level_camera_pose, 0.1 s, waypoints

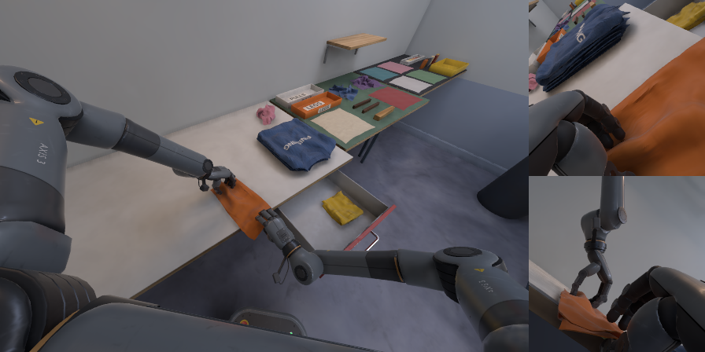R -11 621 317, -47 59 66, -34 -81 49, 20, tips 17 29 123, 25 64 125, 6 65 125, -14 64 121. L -167 620 476, 1 100 -2, -73 0 -68, 39, tips 17 -18 123, 26 -73 125, 6 -74 124, -14 -68 121. Base. Head 9 49. Camera 1437, 0 75 66, 100 0 0
R497655329453559566466419549020t500500500i500500500m500500500r500500500 L458655369501600498427500432039t500500500i500500500m500500500r500500500 B500500500 E500500

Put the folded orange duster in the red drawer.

R497656329453560564465420549012t500503500i499495500m500495500r500495500 L458655369502600499427501432040i500499500m500499500r500499500 E502498
